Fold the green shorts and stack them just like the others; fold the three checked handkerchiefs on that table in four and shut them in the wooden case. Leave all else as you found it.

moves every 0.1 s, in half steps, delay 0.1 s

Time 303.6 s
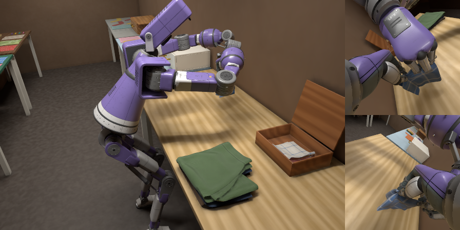C529 R561646624500600500470500595000t514541624i522552626m504551626r487548622e552620533 L580645630500600500470500595000t516462625i522449626m504452624r488453622e508607675

B501459500
B501459500
B501460501
B502460501
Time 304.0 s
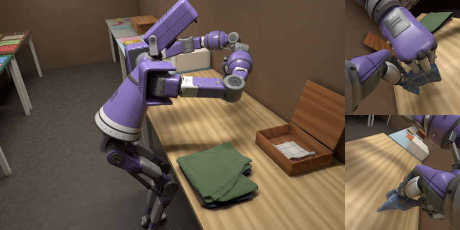C529 R566646607500600500470500595000t514541624i522552626m504551626r487548622e558620516 L586645612500600500470500595000t516462625i522449626m504452624r488453622e514607658

B502461500
B501460499
B501461500
B501462500
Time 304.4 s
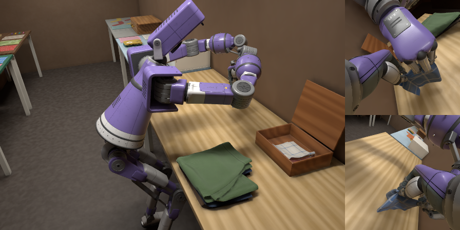C529 R572646590500600500470500595000t514541624i522552626m504551626r487548622e563620499 L592646596500600500470500595000t516462625i522449626m504452624r488453622e520607642

B501463500
B502463500
B502464500
B501464500
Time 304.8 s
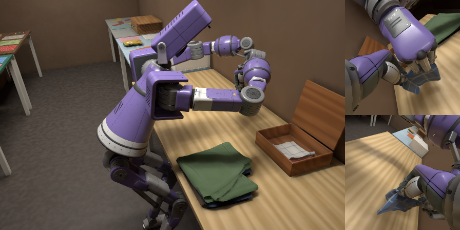C529 R578646575500600500470500595000t514541624i522552626m504551626r487548622e569620484 L597645581500600500470500595000t516462625i522449626m504452624r488453622e525607627

B501466500
B501467500
B501467500
B501468500
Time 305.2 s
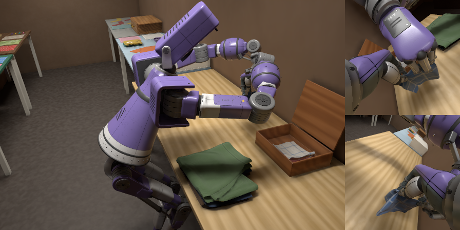C529 R583646561500600500470500595000t514541624i522552626m504551626r487548622e574620470 L602645566500600500470500595000t516462625i522449626m504452624r488453622e530607612

B501470500
B501472500
B501472500
B501473500
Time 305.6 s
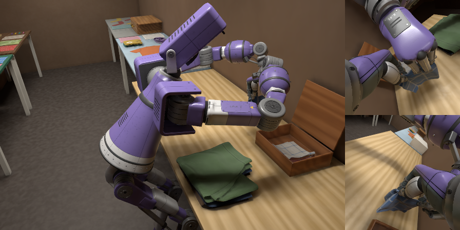C529 R587646548500600500470500595000t514541624i522552626m504551626r487548622e578620458 L606645554500600500470500595000t516462625i522449626m504452624r488453622e534607600

B501475500
B501476500
B501478500
B501480500
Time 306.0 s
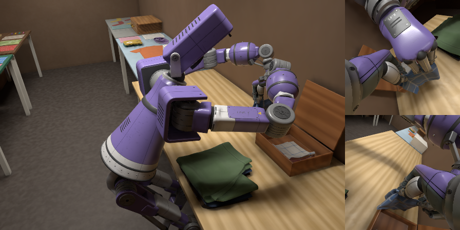C529 R591646538500600500470500595000t514541624i522552626m504551626r487548622e581620447 L610645543500600500470500595000t516462625i522449626m504452624r488453622e538607590

B501481500
B501482500
B500484500
B500486500
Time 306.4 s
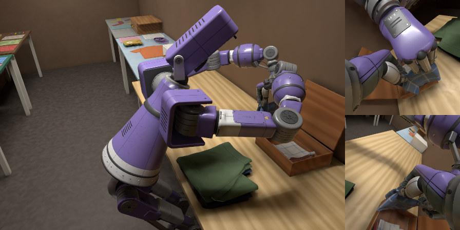C529 R593646530500600500470500595000t514541624i522552626m504551626r487548622e584620440 L613645536500600500470500595000t516462625i522449626m504452624r488453622e540607583

B500488500
B501490500
B501491500
B500492500
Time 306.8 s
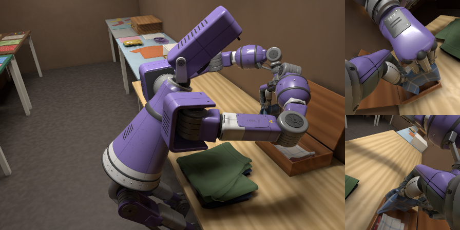C529 R595646525500600500470500595000t514541624i522552626m504551626r487548622e586620436 L614645531500600500470500595000t516462625i522449626m504452624r488453622e542607578

B500494500
B500496500
hold
hold
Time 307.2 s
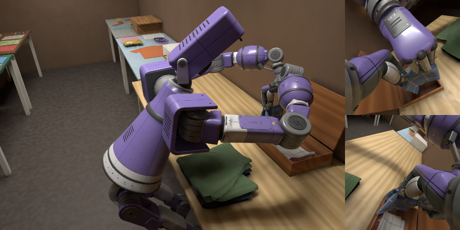C529 R596646523500600500470500595000t514541624i522552626m504551626r487548622e586620434 L615645529500600500470500595000t516462625i522449626m504452624r488453622e542607576

hold
hold
hold
hold
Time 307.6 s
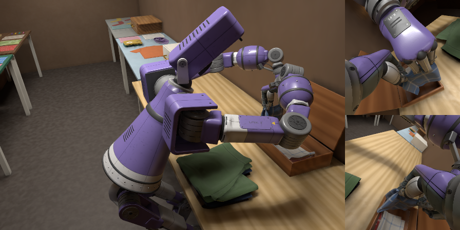C529 R596646523500600500470500595000t514541624i522552626m504551626r487548622e586620434 L615645529500600500470500595000t516462625i522449626m504452624r488453622e542607577

hold
hold
hold
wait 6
R510502499 L510502499
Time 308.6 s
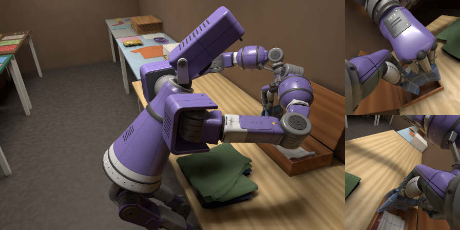C529 R596646523500600500470500595000t514541624i522552626m504551626r487548622e586620434 L615645529500600500470500595000t516462625i522449626m504452624r488453622e542607577

R522504497500500498500 L522504497502500498500
R534508496501500496500 L534508496501500496500
R540512495503500494500 L540514497501500494500
R536522499503500492500 L538524501505500493500
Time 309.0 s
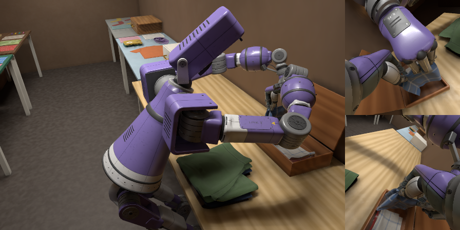C529 R603647522503600501470500595000t514541624i522552626m504551626r487548622e586621434 L622647528503600500470500595000t516462625i522449626m504452624r488453622e546608571

R529532502505500491500 L531532502507500491500
R517542504507500491500 L519540504507500489500
R509546505509500491500 L509546507509500489500
R503548508517498492500 L503546510517498492500
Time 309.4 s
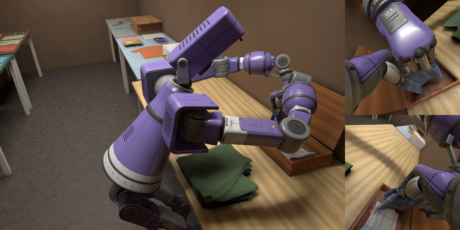C529 R607656523509599506470497595000t514541624i522552626m504551625r487548622e585626433 L627656529510599506470497595000t516462625i522449626m504452624r488453622e547612569

R499546508524498497500 L501546510524498499500e501498496
R495546509529496502500 L499544508529496502500e505492489
R495542507529496504500 L499542506529496504500e508492483
R501534494521498503500 L503534494521498503500
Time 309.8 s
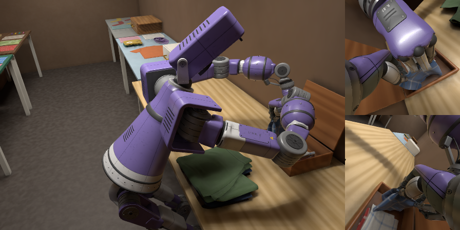C529 R607665526509596525467479592000t514541624i522552626m504551625r487548622e582637428 L626666531509596526468478592000t516462625i522449626m504452624r488453622e549611567

R507528475512498502500 L509526477510498501500
R511522462 L511522462
R511520458498500498500e494500467 L513520458500500498500
R511520458493502495500 L513518458496502497500
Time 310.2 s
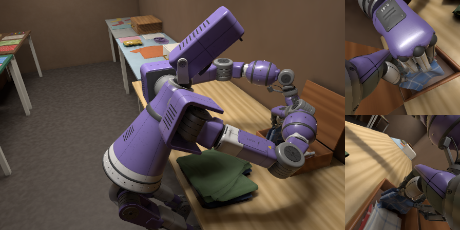C529 R609671519508595530467475591000t514541624i522552626m504551625r487548622e579641421 L629671525508595530467474591000t516462625i522449626m504452624r488453622e552613561

R513520458491502495500 L513520460491502495500
R511522460491502495500 L513522460489502493500
R511524462489502495500 L513524462489502493500
R511528462489502495500 L512528464489502493500
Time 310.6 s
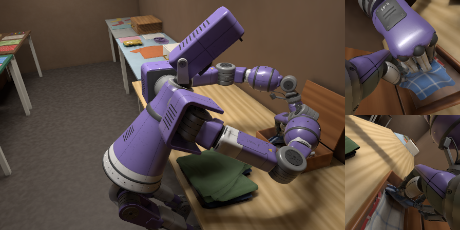C529 R612676510513596523467482593000t514541624i522552626m504551625r487548622e578641416 L631676515513597523467482593000t516462625i522449626m504452624r488453622e553618556

R510530466489502495500 L510530468491502493500
R510532466489504493500 L510532468489502493500
R508532467489504493500 L510536468489504493500
R508534469487502494500 L510536470489504493500
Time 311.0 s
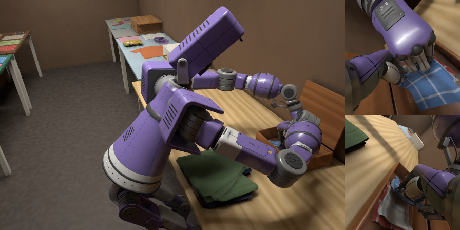C529 R614683502517597515469491595000t514541624i522552626m504551625r487548622e576641412 L634683508517597515469491595000t516462625i522449626m504452624r488453622e554624553

R508534471487502494500 L509534473489502493500
R505528477491502495500 L507530479489502495500e500520484
R504520485494502497500 L506522485492502497500
R503512492
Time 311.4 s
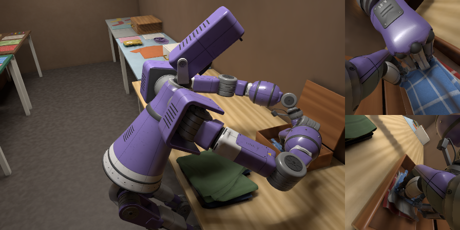C529 R616689497521597508470499595000t514541624i522552626m504551626r487548623e575641410 L635689502521598507470499595000t516462625i522449626m504452624r488453622e554629549

L502504500500500498500
hold
hold
R500498498t505532484 L500500500t503467484m501507496
R499498496t503522490i498488494m501496497r500504500 L501500496t501477489i498512494m501501498r499495500
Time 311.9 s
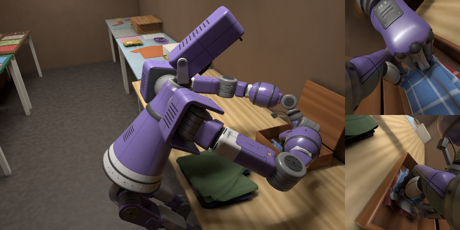C529 R616689496521597507470500595000t514541624i522552626m504551626r487548623e575642410 L635689502521597507470500595000t516462625i522449626m504452624r488453622e554629549

R501498494t502501497i499504498m500508499r500510500 L503500494t499496497i499496498m500489500r499487500
R501498492t501485500i499514500m500517501r501517500 L503500494t499511500i499486500m500483502r499480500
R503498492t501482501i499516501m500515500r501513499 L503498492t498514500i500484500m500486500r500484500
R503498492t500482502i499514500m500511500 L503498490t499515502m500488501r501491500
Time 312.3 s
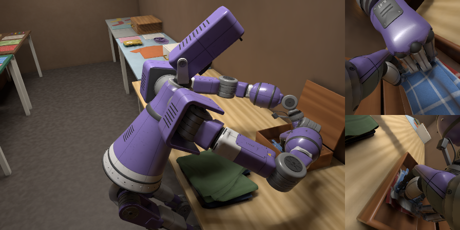C529 R616689495521597507470500595011t515536623i522560625m504562626r487561623e575641409 L636689501522597507470500595010t516465624i521440625m504440625r487438622e554629547

R503498492t500493500i499505499m500504499r500505499 L503496490t500506500i500495500m500494500r501496500
R503496492t500499500m500501500r500504500 L503496492t500501500
R503494492i500499500 L503496492
R503494492 L501494492
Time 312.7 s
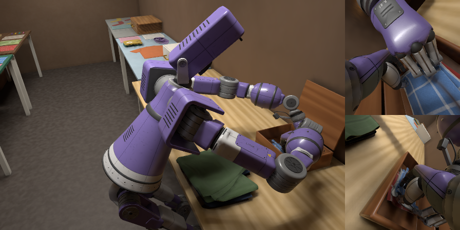C529 R617689493521598507470500595029t515525624i521569625m504569625r487568622e574641408 L637689499521597507470500595028t515475624i521432625m504432625r488431622e555629545

R503496494 L501494494
R501496496 L501496496
Lm500501500
hold
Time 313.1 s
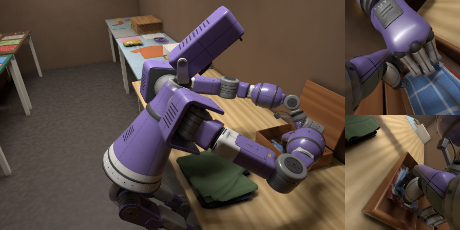C529 R618688491521597507470500595029t515525624i521568625m504569625r488569622e574640407 L637688497521597507470500595028t515475624i521432625m504432625r488431622e555628544

hold
R500486500 L502486498
R502470498498500502500e508480497 L502470498498500502500
R500452498499500504500 L500452498499500504500
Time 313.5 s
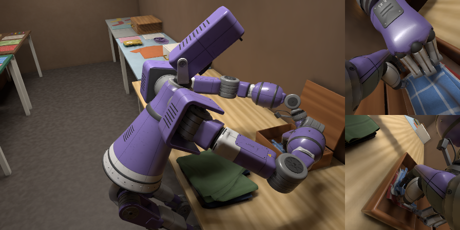C529 R618684491521598507470500595028t515525624i521568625m504569625r488569622e575639407 L637684497521598506470500595027t515475624i521432625m504432625r488431622e555627545

R496442497499502506500 L500444500499500506500
R491444495499504506500 L500444500499498506500
R487452492499510506500 L496452499497494504500
R488466481501518504500 L493466505496488502500e496476531
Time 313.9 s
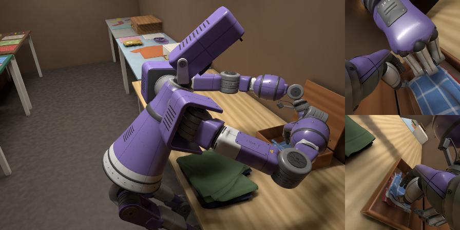C529 R616673490516599505474499597028t515525624i521568625m504569625r488569622e576634405 L637673497517598505468500595027t515475624i521432625m504432625r488431622e556621546

R490478471504526503500 L491480511496482501500
R492486457504528503500 L488484518496480499500
R493486446504528503500 L484486520496480499500
R492486440502526504500 L481488523498482500500
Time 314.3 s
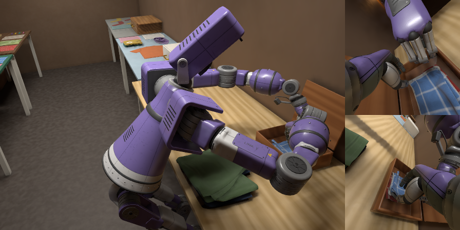C529 R614669481515599505494496600028t515525624i521568625m504569625r488569622e570631394 L634669500517598505455503589027t515475624i521432625m504432625r488431622e553617556

R492488438502524504500 L481490525498484500500
R492488437502522502500 L481488527498486498500
R492490437502520502500e459472449 L481490525498486498500
R492490438502518502500 L481492525496486501500
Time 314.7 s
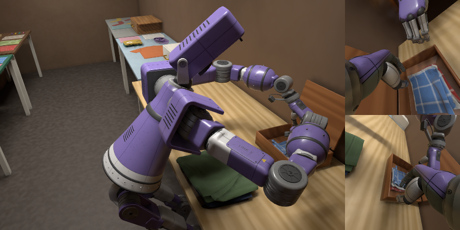C529 R612666467515599504512494599028t515525624i521568625m504569625r488569622e561627382 L630666506517598506445505583027t515475624i521432625m504432625r488431622e549614566

R492490438502518502500 L483490524496488501500
R494492436502518504500 L483492526498488500500e482482531
R494490438502516504500 L483492524500488500500
R494492450502514502500 L484492520498490500500
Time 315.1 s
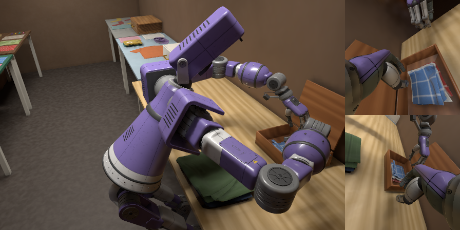C529 R610664453513599504525493597028t515525624i521568625m504569625r488569622e551621372 L626665511517598505437506577027t515475624i521432625m504433625r488431622e545611573

R495494464502510500500 L490496515498494500500
R498498482500504500500 L495498507500498500500
hold
L500500500
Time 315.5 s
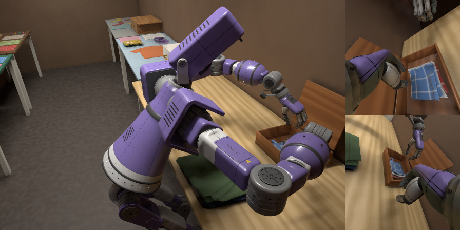C529 R609663448513599504530492595028t515525624i521568625m504569625r488569622e547618370 L624664513517598505435507575027t515475624i521432625m504433625r488431622e544610575

hold
L500500502
L501498508494494501500
L502494516488488500500
L501492526482482500500
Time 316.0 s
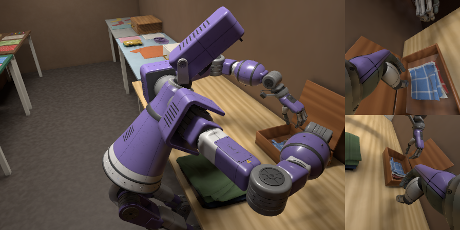C529 R609663448513599504530492595028t515525624i521568625m504569625r488569622e547618370 L625663515516599502431510572027t515475624i521432625m504433625r488431622e542611577

L500490532476476501500
L501490536472472502500
L503488536472472500500
L502490534474474499500
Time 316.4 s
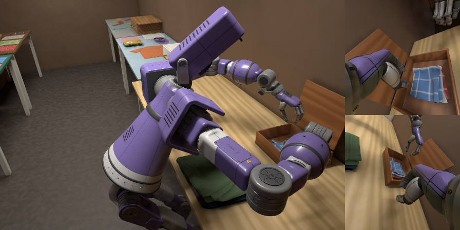C529 R609663448513599504530492595028t515525624i521568625m504569625r488569622e547618370 L625661522517597485419522554027t515475624i521432625m504433625r488431622e536614584

L502492532474474501500e475504523
L504492532474474501500
L502492530474474501500
L502494528474474501500
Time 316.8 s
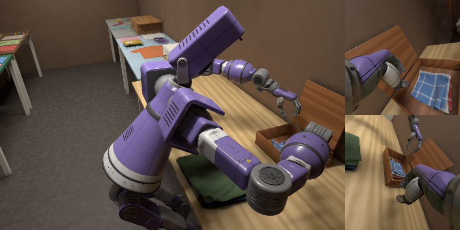C529 R609663448513599504530492595028t515525624i521568625m504569625r488569622e547618370 L626659528520593470410530531027t515475624i521432625m504433625r488431622e530615589

L504492528474474499500
L504492528474474499500
L503494526472474502500
L503494526474474501500
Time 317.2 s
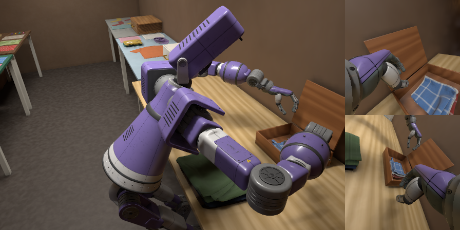C529 R609663448513599504530492595028t515525624i521568625m504569625r488569622e547618370 L627657534527586456406533506027t515475624i521432625m504433625r488431622e525619593

L503496526474474499500
L506496528474474499500
L508494529472474502500
L508494531472474502500
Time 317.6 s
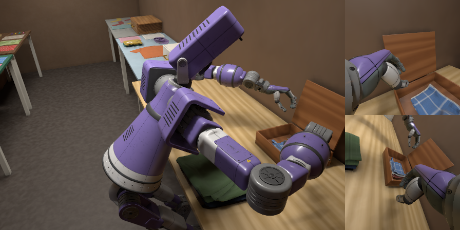C529 R609663448513599504530492595028t515525624i521568625m504569625r488569622e547618370 L628655539537576446407531480027t515475624i521432625m504433625r488431622e521625595

L510494531474474501500
L510496531474474501500
L510496531474472499500
L509496527474472499500
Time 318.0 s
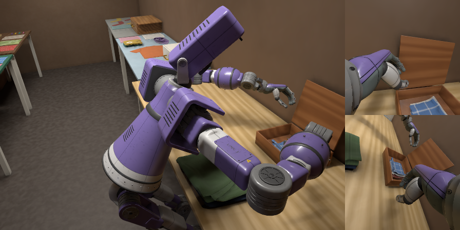C529 R609663448513599504530492595028t515525624i521568625m504569625r488569622e547618370 L631653546548564440413524456027t515475624i521432625m504433625r488431622e518633595

L511496523474474501500e495528495
L513498521474474501500e499528490
L514498516474474499500e502534486
L527498519474474499500e513532478
